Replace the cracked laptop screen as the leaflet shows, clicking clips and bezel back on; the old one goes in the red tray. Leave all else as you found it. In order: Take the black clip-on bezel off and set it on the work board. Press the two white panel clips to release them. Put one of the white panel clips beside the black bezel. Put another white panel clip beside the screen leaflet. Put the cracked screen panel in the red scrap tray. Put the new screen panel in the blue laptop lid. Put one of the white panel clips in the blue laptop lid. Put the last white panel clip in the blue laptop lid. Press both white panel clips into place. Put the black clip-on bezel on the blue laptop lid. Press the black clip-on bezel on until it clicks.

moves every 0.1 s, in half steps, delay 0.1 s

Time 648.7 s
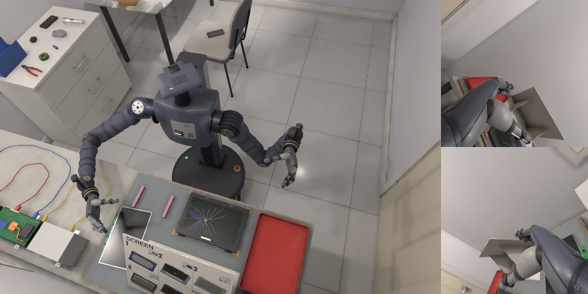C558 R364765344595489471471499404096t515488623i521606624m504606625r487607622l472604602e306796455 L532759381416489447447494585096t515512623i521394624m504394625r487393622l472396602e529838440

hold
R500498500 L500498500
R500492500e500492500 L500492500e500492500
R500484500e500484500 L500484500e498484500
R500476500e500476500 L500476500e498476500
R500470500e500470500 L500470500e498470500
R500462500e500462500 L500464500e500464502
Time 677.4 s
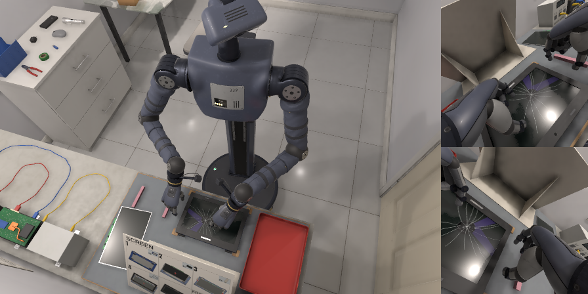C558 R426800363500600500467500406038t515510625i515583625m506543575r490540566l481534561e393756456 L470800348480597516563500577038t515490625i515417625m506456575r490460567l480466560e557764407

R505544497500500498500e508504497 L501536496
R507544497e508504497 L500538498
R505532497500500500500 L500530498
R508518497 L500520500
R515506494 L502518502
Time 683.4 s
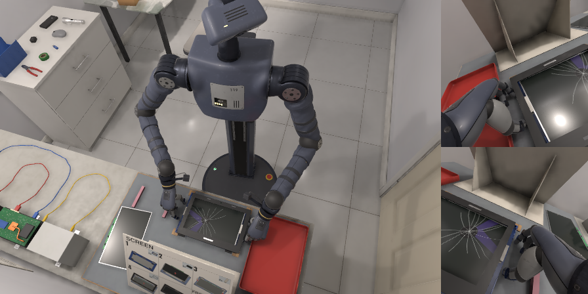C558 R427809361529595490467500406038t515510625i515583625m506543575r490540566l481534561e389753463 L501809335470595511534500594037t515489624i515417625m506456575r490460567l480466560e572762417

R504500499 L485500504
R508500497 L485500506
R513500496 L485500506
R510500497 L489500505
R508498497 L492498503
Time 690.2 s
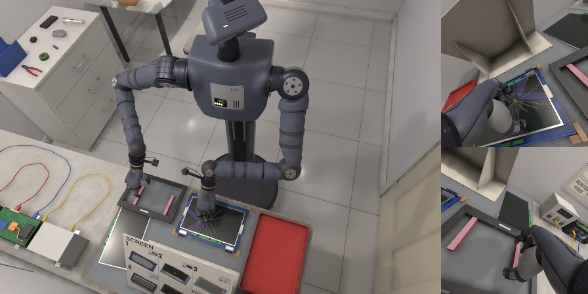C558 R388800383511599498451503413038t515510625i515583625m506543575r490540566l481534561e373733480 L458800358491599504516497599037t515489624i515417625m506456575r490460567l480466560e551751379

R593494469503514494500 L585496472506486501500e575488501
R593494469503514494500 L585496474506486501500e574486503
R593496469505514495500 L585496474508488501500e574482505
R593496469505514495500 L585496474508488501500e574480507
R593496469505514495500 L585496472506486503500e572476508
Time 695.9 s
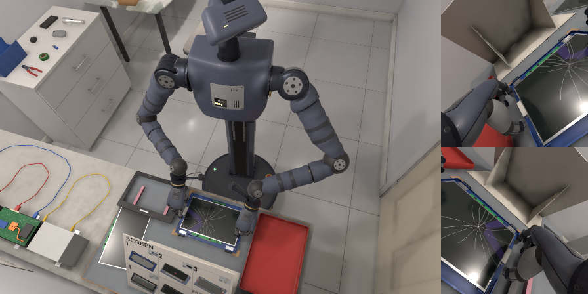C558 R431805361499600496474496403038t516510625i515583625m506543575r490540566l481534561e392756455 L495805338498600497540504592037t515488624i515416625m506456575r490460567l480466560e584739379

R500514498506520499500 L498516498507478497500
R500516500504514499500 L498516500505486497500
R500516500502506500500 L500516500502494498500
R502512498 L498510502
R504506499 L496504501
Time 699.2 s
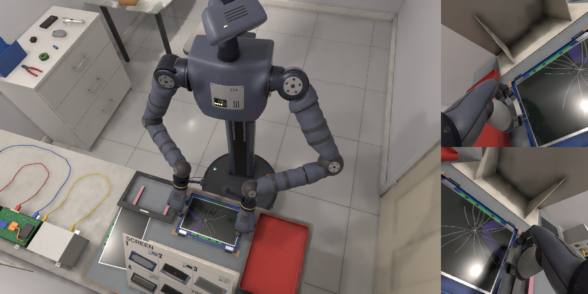C558 R431802361500600500464500407022t515520624i514570625m506545563r490543556l478542551e397758452 L495803338500600500530500596021t514478624i515428625m506455562r490457556l478458551e581739378

R498500500t500506499i501492499
Rr500500501l500499501
R498500502t500506499i500494498m500500501 L498500500500502500500
R487500506i501494499m500499502l501499501 L487500492500514500500
R474500512t500505499i501495499r500499501l501500501 L472500482500530500500t500492498
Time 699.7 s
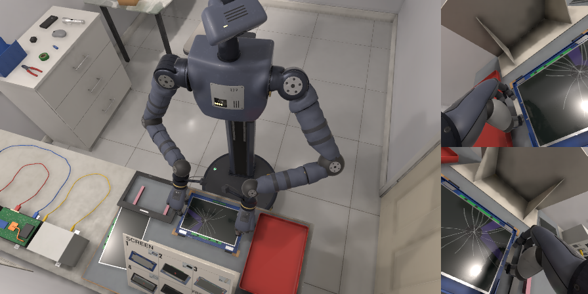C558 R431802361500600500464500407023t515519624i515570625m506545563r490543557l478541552e396758453 L494802337500600500531500595022t514478625i515428625m506455562r490457556l478458551e580739377

R467500516t500507499i501493499l501500501 L467500475500536500500
R465500515t500508499i501491498 L465500475500536500500e486476470
R467500516t500509499i501490498m500501499r500501499l500500499 L467500477500536500500t501489498i502512498e484474467
R467500516500498500500t500510499 L469500477500536502500t501486497i502514497e482476469
R467500516m500501498 L469500477500536502500t501484496i502516496
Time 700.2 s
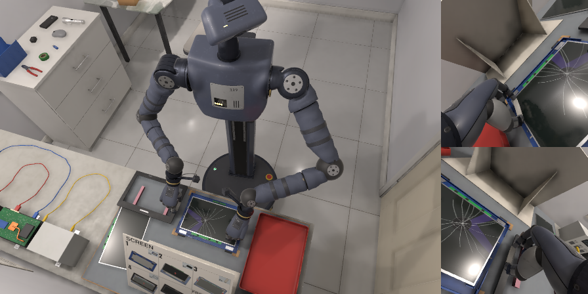C558 R422802365500600500465500406023t514519624i515570625m506545564r490543557l478541552e389753459 L485802331501600500561499579021t514478624i516428625m506455562r490457556l478458551e576733369

R467498516e469476516 L467498477500536502500t501482496i502517496
R467500516 L467498477500536500500t501480495i502519495
R467502516t501508499i501492499 L467500477500536500500
R467500516m500499501 L469500477500536500500t502481496
R467498516t501507499i501493499 L469500477500536500500
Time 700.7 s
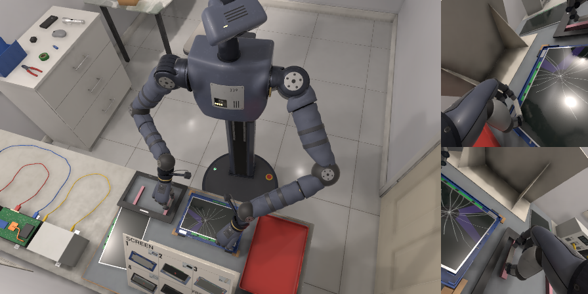C558 R413802369500600500465500406023t514520624i515570626m506545563r490543556l478541551e381747464 L476803325500600500584500554021t513478624i516429625m506455562r490457556l478458551e567725360

R467500516t500505499m500499502r500499501l501500501 L469498475500536502500
R467500516t500504499i501494499m500500502r500499502l501500502 L469498475500536502500t503483496i502516496
R467500516i501495499m500500503l501499502 L467500475500536500500i502517496
R467500516500498500500r500499502l500499502 L467500477500536500500i502516496
R467502516t501507499i501494499 L467500479500538500500t502484496
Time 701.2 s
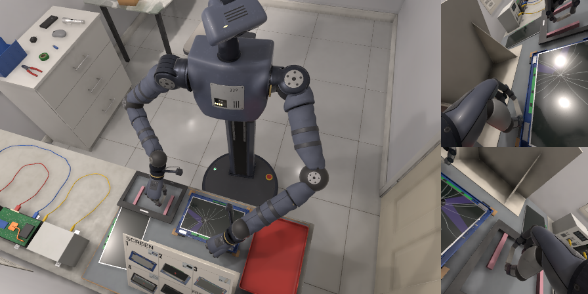C558 R404802373500600500465500406023t514519624i515570626m506544566r490542558l479541553e375740469 L467802317500600500598500522021t513478624i516428625m506455562r490457556l478458551e553722355

R468504514t501509499i501493499 L471504480500536500500
R478520511i501492498m500500499r499501499l500501499 L478518487500526502500
R487534506m500500498r499501498l500501498 L487534492498514502500t503482496i502518496
R495534503 L496534497498506500500t503481496i502519495
R500526502 L500526500t502487497i501513497
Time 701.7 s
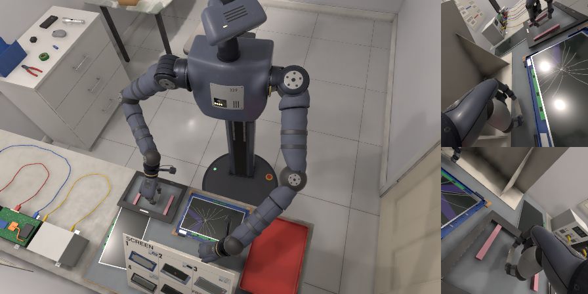C558 R397807376500600500466500406023t514519624i515570625m506544565r490542558l478541553e375738471 L461807314499600500600501499021t514478624i516429625m506455562r490457556l478458551e539728359

Rt501510498i501491498m500500499r500501499 L502514500t501492499i500508499
R502502500m500501498l500501499
Rr500501499
Rr500500499 Lt502490498i501510498
Rt500507499i500493499 Lt501492498i500508498
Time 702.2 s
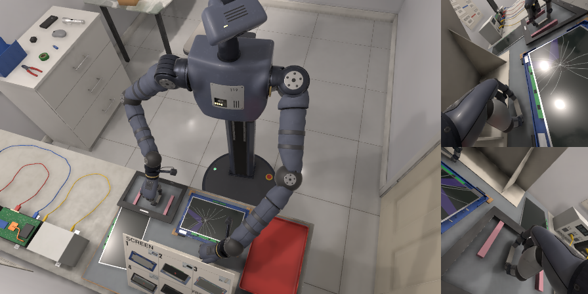C558 R398810376500600500466500406023t514520624i515570625m506545563r490543557l478542551e375739471 L461810314500600500600500498022t514479624i515428626m506455562r490457556l478458551e538729359

Rt500502500i500498500 L500502498t500497500i500503500
Rt500499500i500501500r500500501 Lt500501500i500499500
Rt500498500i500502500 Lt500502500i501497500
Rt500497500i500503500 Lt500503500i500496500
Rt500496500i500504500 Lt500504500i500495500
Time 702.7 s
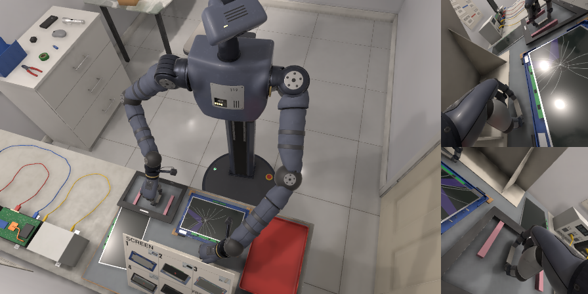C558 R398810376500600500466500406026t514517624i515572625m506545563r490543557l478542551e375739471 L461810314500600500600500498024t514481624i516427625m506455562r490457556l478458551e538729359

Rt501489500i501515500m500499505r500500502l500499501 L500500500t500513500i499486500m500501505r500502504l500502504
Rt501485500i501521499m500499506r500497504l501497504 Lt501522499i500477499m500501506r500501503l500501503
Rt501488500i500516499m500500506r500499504l501498506 Li500478498m500499507r500502507l501502506
Ri499507500m500500506l500500504 Lt501508500i500490499m500500506r500501504l501500503
Ri499500500m500499505r500500502l500500503 Lt500499501i499502501m500500505l500500503
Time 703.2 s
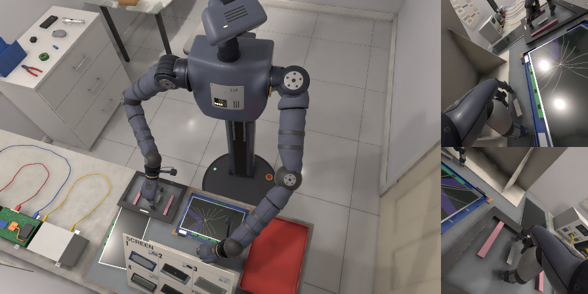C558 R398810376500600500466500406051t515502624i515593625m506544570r490541561l478540556e375739471 L462810313500600500600500498057t515502624i515403624m506456570r490460562l479460556e538729359

Rm500499504r500500502 Lt500497501m500501504r500500502l500500502
Ri500499500r500500502 Li500504501r500500502
Rr500500502l501500501 Lr500500502
R500498500r500500502l501500501 L500498500r500500502l500500501
R500494500 L500494500i500501500r500500502
R500486500r500499501l500500501 L500488500e507488493
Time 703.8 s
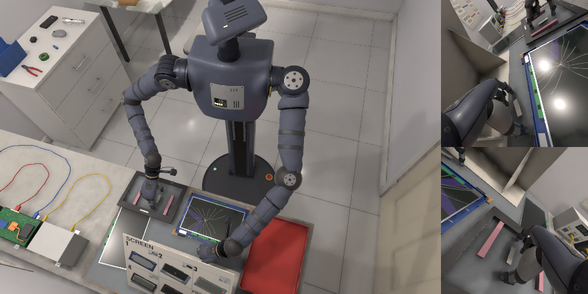C558 R398809376500600500466500406051t515501624i515592625m506543574r490541565l479540559e375739471 L461809314500600500600500498052t515499625i515408626m506457574r490460565l478460559e538729359

R500470500r500499501 L500470500l501501501e516478486
R500458502 L500456500e525474483
R502470500 L502470500
R500490500 L502490502
hold
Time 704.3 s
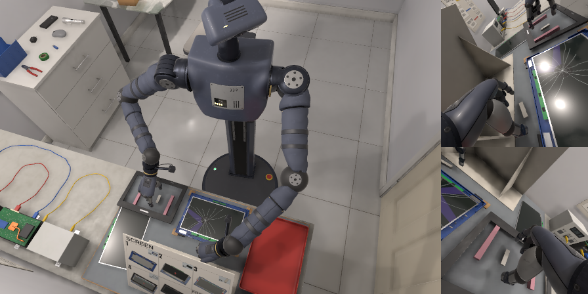C558 R398802376500600500466500406051t515501624i515592625m506543574r490540566l478539559e373736471 L461802314500600500600500498051t515499625i515408626m506457574r490460566l479461560e542724356

hold
R513498494t500506500i500495500 L515498508500484500500t500497500i500503500
R528496488i500494500 L530496518498470498500t500491500i500504500
R537494485502500502500t500506500i500494500e515524480 L539494524498464498500t500496500i500504500
R537494485t500502500i500498500 L537494526500464500500t500497500i500504500
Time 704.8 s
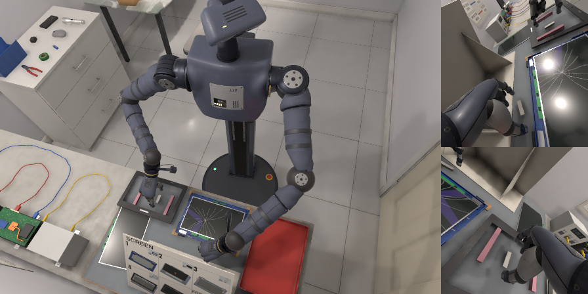C558 R401802375500600500466500406044t515506624i515587625m506543574r490540566l478539559e375739469 L466802316501600499599499513044t515494625i515412626m506457574r490460566l479461560e553720354

R533496484500500502500t500512500i501488500m500500499r500500499l501500499 L535496525500464500500t500497500i500504500
R531496484500500502500t500503500i500498500m500500501r500500501l501500500 L532498527500464500500i500504500
R531496484t501510500i501490500m500500499r500500499l500500499 L533496525500464500500t501479498i502521498m500500498r500500498l500499498e545500509
R532496486502500502500t500497500i500504500m500500501r500500501l500500501 L535496525500464498500t500499500i500503500m499500500r499500500l500499500e546516519
R534494487 L535496523498464498500i500496500m500500501e545528527
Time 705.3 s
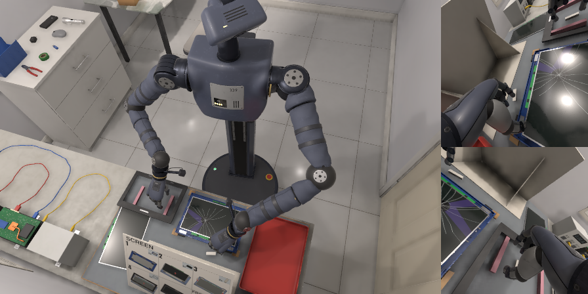C558 R410801370498600501466500406030t515515624i516578625m506543574r490540565l479539559e381747463 L475801323502600498589499545025t515482624i516426625m506456573r490460565l479461559e566718356

R533496484 L535496521498464500500m500500501r500500501l500500501e540530528
R531496484500500502500 L535496521498462500500
R530496486t500499500 L533496523498462498500
R532496486500498502500 L533496523498464498500
R532496486 L535496523498466498500
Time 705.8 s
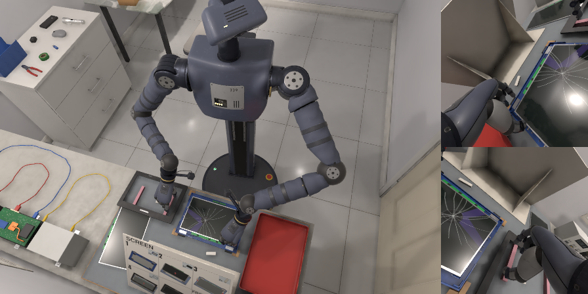C558 R419799366496600501466500406037t515511624i515583625m506543575r490540566l479539560e387752458 L485800330503600498568499573038t515490625i515417625m506457574r490460566l479460560e576726364

R533496484502500502500 L535498523498464498500
R533496484 L533498523498464498500
R530498486 L533498523498466498500
R528504488500500502500 L531504521498470500500e510512514
R519524493 L520524515500480500500
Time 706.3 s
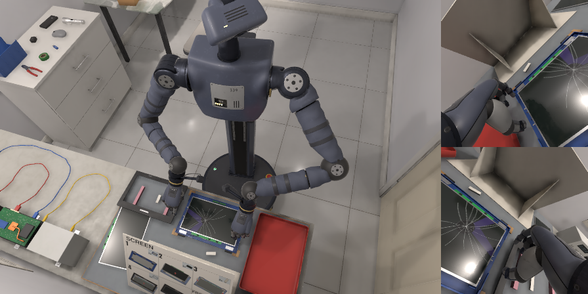C558 R428799362495600502466500406037t515511624i515583625m506543575r490540566l479539560e394757452 L495799336505600497540500592038t515490625i515417625m506457574r490460566l479460560e581731370

R509538495 L509538507500490498500
R502528498 L502528502
hold
L500500500500500500500
hold
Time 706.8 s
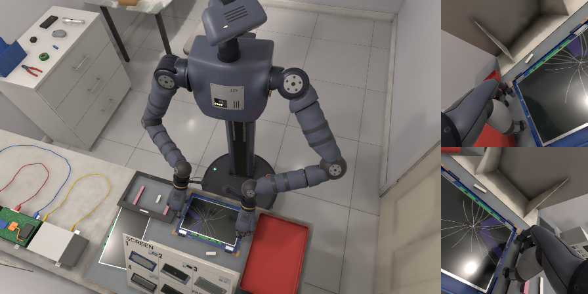C558 R429804361494600502466500406037t515510624i515583625m506543575r490540566l479539560e396758452 L497804337506600498533500594038t515490625i515417625m506457574r490460566l479460560e580733371

hold
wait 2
Ll502505501
hold
hold
Ll501501500
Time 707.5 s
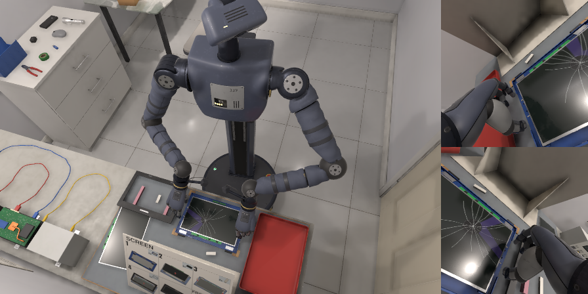C558 R430804361494600502466500406037t515510624i515583625m506543575r490540566l479539560e396758452 L497804337506600498533500594038t515490625i515417625m506457574r490460566l480465561e580733371

hold
hold
hold
hold
hold
Rl502495500
hold
Rl502496500
Rl501499500
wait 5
R502514498e498498498 L498514500
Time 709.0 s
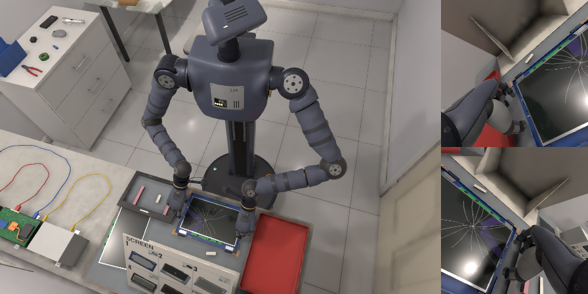C558 R429804361494600502466500406038t515510624i515583625m506543575r490540566l480535560e396758452 L497804337506600498533500594038t515490625i515417625m506457574r490460566l480465561e580733371

R502526498 L498526500
R500526498 L498526502
R502520500 L498520502
R502512500 L496510501
R506506501 L495508503t501499500
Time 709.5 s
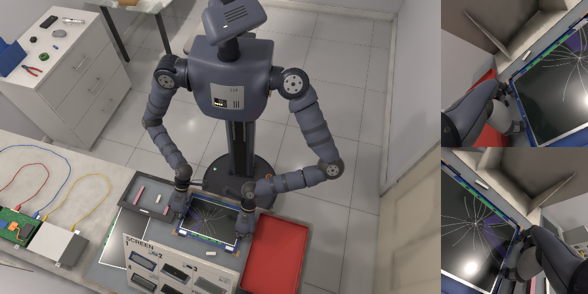C558 R430809361494600502466500406037t515510624i515583625m506543575r490540566l480535560e397759452 L496809337506600498533500594039t514491625i515417625m506457574r490460566l480465561e578736372

R513506496 L489508505
R517506494 L483506506t503499500
R513506496t502500500 L487506506t504499500
R508506497500500498500t504500500 L491506505502500502500
R504506499496500487500 L493506503506502513500
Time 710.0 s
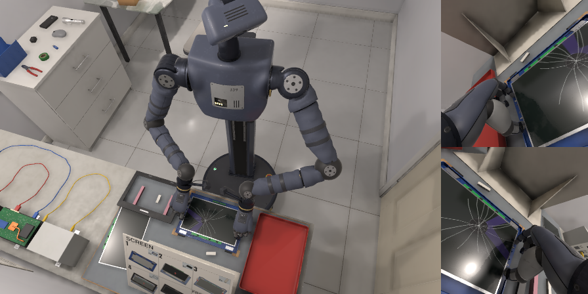C558 R432809360494600502466500406038t512510624i514583625m506543575r490540566l480535560e399760451 L494809338506600497533500594039t512490624i514416625m506457574r490460566l480465561e576737372

R502504500492498475500 L498504502510502526500i501501500
R502502500490498468500 L500502502512500532500t505498500
R502502500490500468500 L498502502512500532500e534488513
R502500500490500468500 L498500502512502530500
R502498500490500470500 L498498502510502528500
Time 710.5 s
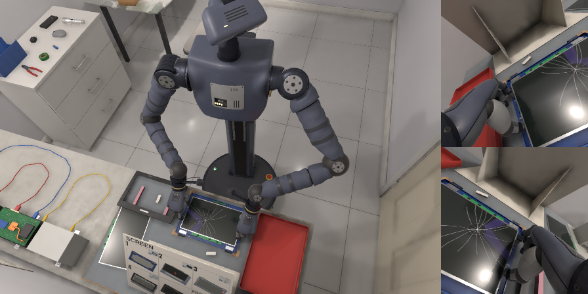C558 R432809360516599494466500406038t512510624i514583625m506543575r490540566l480535560e392756458 L494809338484598506533500594039t512490624i513417625m506457574r490460566l480465561e586733375

R502492500491500478500i501499500 L495492503507500521500
R504486499 L495486503504500513500
R506474499497498493500t504501500 L493474503
R506466499 L493466503499502504500
R506474499 L493474505
